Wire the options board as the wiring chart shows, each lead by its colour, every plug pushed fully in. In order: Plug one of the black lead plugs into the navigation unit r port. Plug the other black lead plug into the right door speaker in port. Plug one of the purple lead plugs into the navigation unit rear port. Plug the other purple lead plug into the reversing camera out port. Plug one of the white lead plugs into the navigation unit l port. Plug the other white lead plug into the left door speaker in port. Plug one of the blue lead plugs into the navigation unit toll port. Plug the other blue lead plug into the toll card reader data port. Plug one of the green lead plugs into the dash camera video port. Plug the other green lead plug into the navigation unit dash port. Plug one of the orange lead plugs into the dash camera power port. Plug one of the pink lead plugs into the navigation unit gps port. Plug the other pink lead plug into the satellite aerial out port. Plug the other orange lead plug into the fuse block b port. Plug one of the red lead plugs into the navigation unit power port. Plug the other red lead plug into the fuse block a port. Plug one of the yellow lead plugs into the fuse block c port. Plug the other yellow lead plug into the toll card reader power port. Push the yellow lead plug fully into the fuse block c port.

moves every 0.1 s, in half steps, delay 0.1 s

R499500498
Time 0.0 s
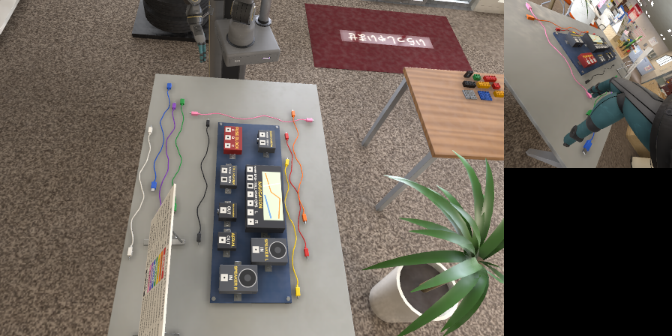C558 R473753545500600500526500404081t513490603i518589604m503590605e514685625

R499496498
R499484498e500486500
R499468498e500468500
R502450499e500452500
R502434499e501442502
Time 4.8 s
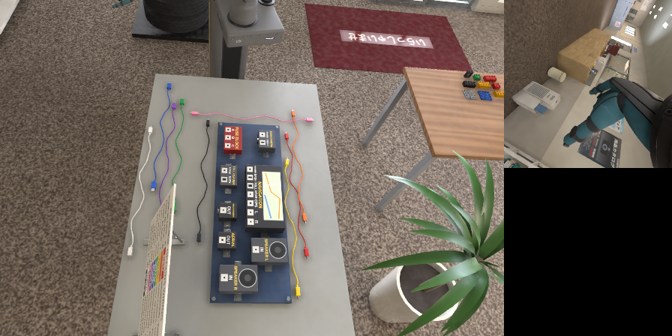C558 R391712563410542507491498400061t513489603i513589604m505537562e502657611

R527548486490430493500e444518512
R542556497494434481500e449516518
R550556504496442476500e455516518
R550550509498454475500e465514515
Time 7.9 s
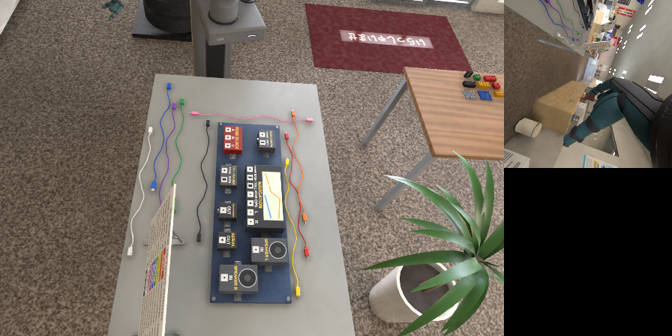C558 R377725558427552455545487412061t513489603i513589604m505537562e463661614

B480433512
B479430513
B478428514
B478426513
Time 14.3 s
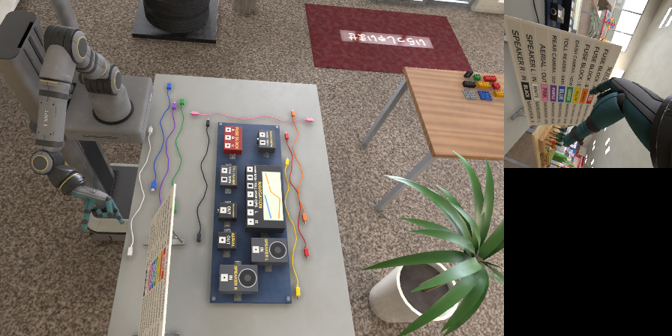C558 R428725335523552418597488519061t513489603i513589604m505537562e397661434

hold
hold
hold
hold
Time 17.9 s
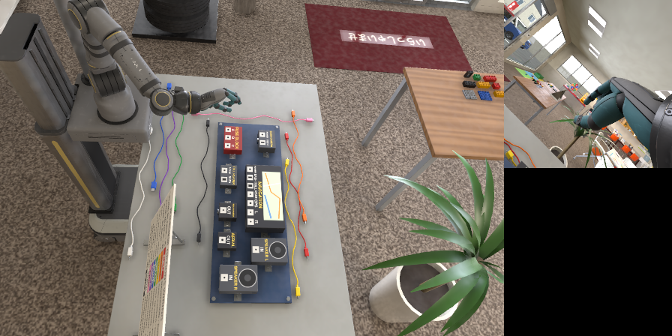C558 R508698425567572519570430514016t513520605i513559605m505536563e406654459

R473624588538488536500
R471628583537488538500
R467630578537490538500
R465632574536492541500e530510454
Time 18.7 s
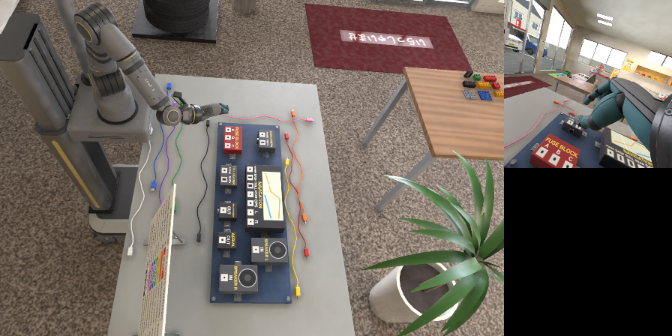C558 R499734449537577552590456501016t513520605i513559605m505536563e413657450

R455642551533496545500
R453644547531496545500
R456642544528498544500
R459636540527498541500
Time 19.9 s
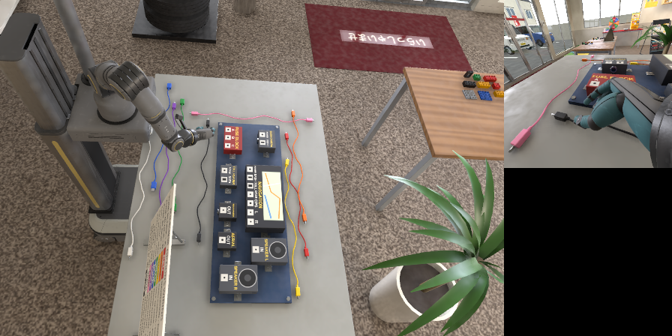C558 R485782464502564576600500497016t513520605i513559605m505536563e434679423

hold
R500512524497500499500
R501524548
R500536570496500500500
R501542576494498501500e536540497
R501546565
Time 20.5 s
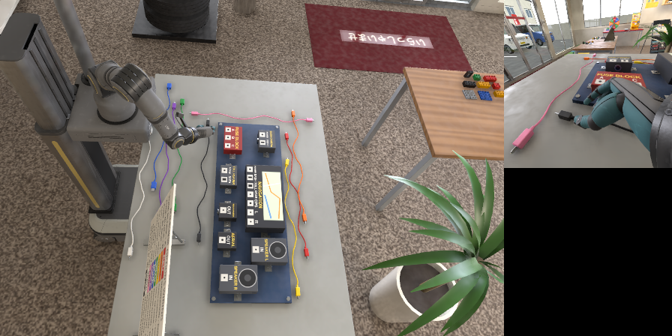C558 R485784469502565576600500497016t513520605i513559605m505536563e437682423

R500544548
R500532529
hold
hold
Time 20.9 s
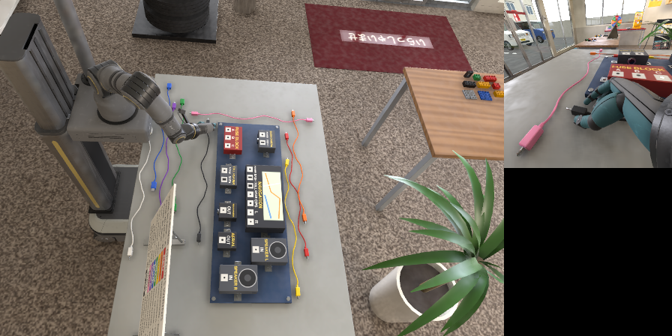C558 R485791478501567574600500498016t513520605i513559605m505536563e442688422

Rt500504500i500498500
Rt500507500i500496500
hold
Rt500505500i500496500
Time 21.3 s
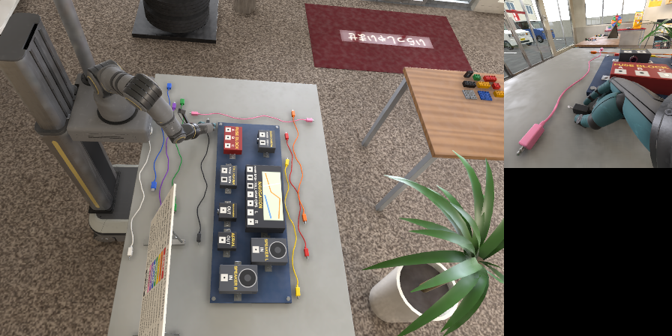C558 R485792479501567574600500498013t513521605i513558605m505536563e442689422

Rt500505500i500496500
Rt500505500i500496500
Rt500505500i500496500
Rt500504499i500496499
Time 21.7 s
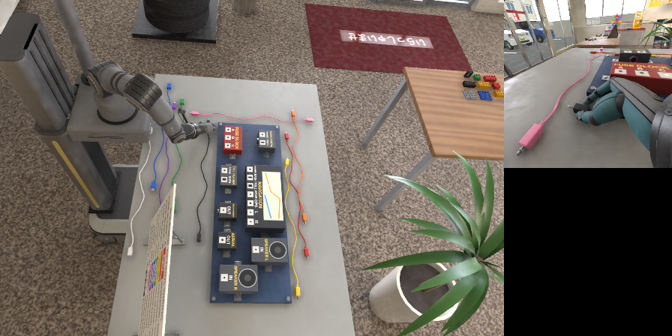C558 R485792479501567574600500498004t513529605i513553605m505536563e442689422

Rt501514494i502486495m500500498
Rt502523489i504478490m500500497
Rt503526487i505476488
Rt503525488i505476488m500500497
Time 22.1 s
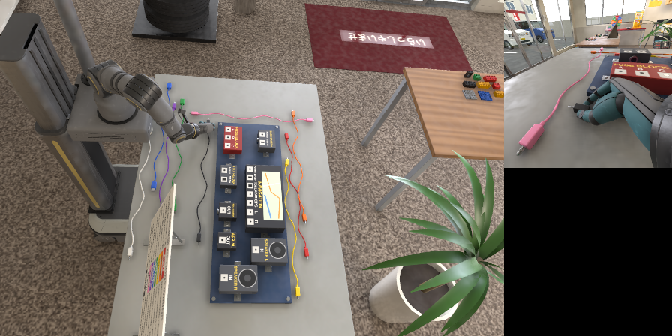C558 R485792479501567574600500498001t513531604i513552605m505537561e442689422

hold
Rm500500497
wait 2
R500472500m500500497
R502444499499500498500
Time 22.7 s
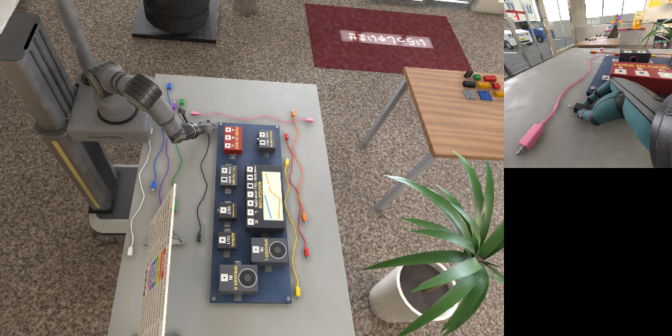C558 R485792479501567574600500498000t513531604i513551605m506537557e442689422

R509416490496500495500
R521402478493500490500m500501498
R543404453485500480500
R561410429479500472500
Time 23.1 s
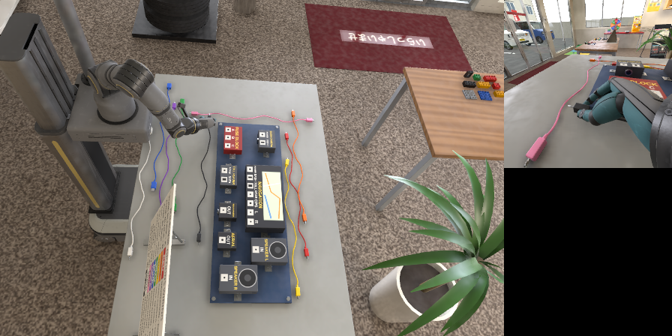C558 R487780477504569573600497498001t513531604i513551605m506537553e437679426

R576420410471498465500
R584424397468498462500
R587428389462496460500
R585432386459494461500
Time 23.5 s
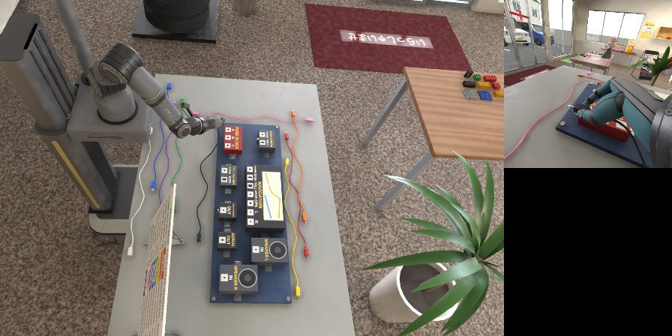C558 R498768463515577562598480500001t513531604i513551605m506538553e430671431

R584436384456494465500
R581438381454494466500
R580440379451492469500
R577444378449492470500
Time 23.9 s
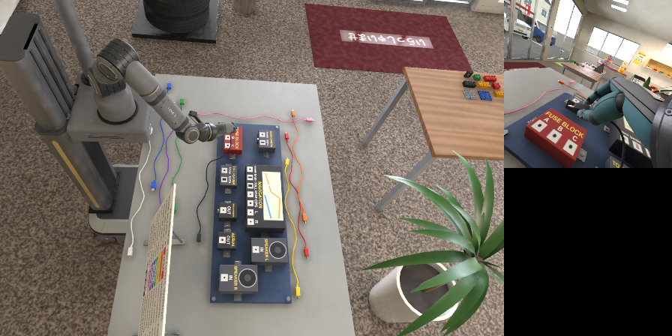C558 R510759446529585545593463510001t513531604i513551605m506538553e428668432

R576448375447490473500
R572454372445492474500
R569458369442490478500
R565464364440490478500e517528475
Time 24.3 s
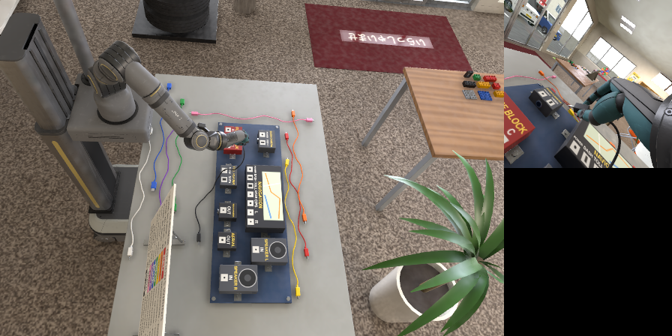C558 R522752426539589523586456526001t513531604i513551605m506538553e429669431

R558472360437490482500e521534473
R552480357436490484500e522538471
R543490354434492490500e526542471
R533500352431492493500
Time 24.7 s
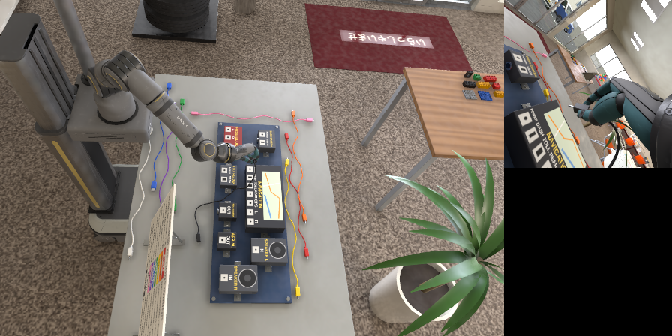C558 R531748405547588497580459544001t513531604i513551605m506538553e432674427

R522514352431490498500
R511528353431490502500
R496544357435490507500
R482558366439492511500
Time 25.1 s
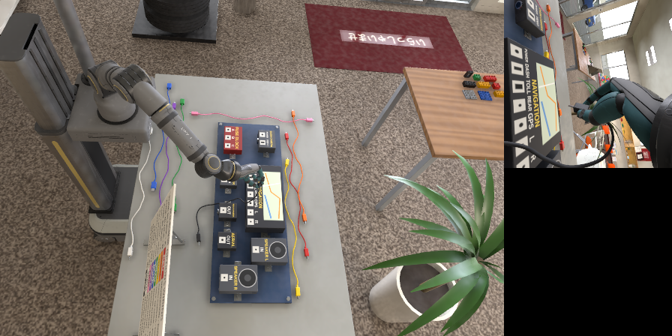C558 R534749382548582469577477560001t513531604i513551605m506538553e437682423

R476572392453494512500
R477582423465496511500
R485582456479498507500
R490576478
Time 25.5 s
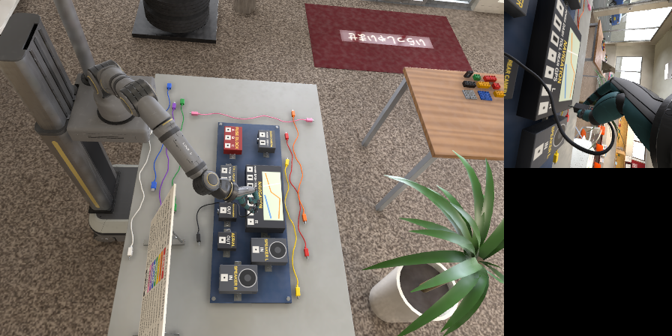C558 R531760365545575452575497566001t513531604i513551605m506538553e440691419

R497554493
hold
hold
hold
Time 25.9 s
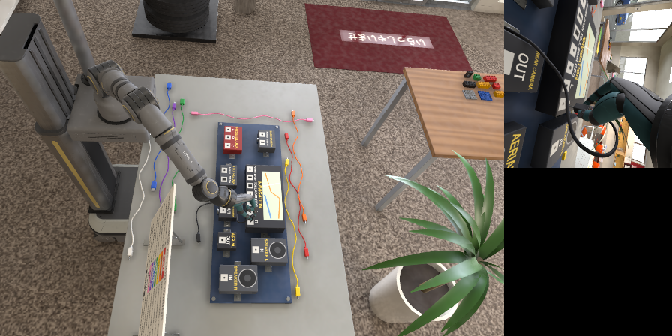C558 R530768363544574450575500566001t513531604i513551605m506538553e441696416

hold
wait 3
R498504501505500502500
R496508502511500504500
R496510502
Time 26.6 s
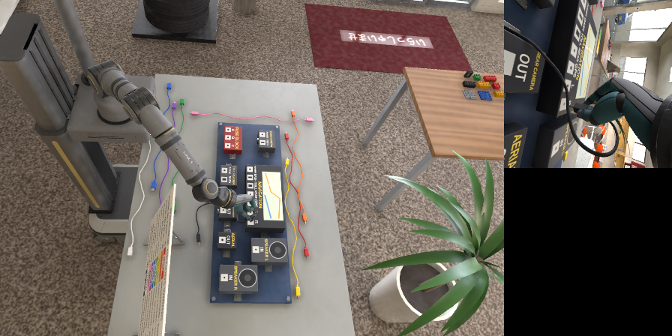C558 R530768363544575450575499566001t513531604i513551605m506538553e441696416

R498508501
R500508500t502524488i505475488
R500508500
R500510500
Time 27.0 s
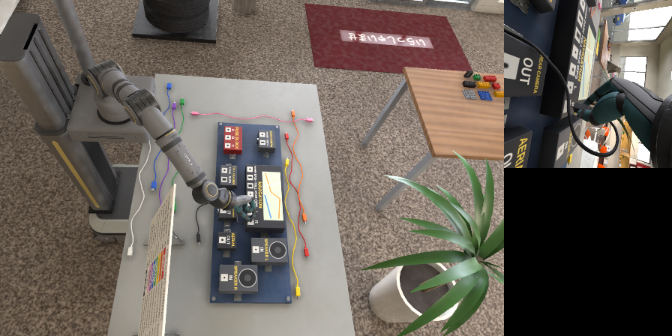C558 R529770363543577453575498566001t513531604i513551605m506538553e442698416

R500508500
R500506500
hold
hold
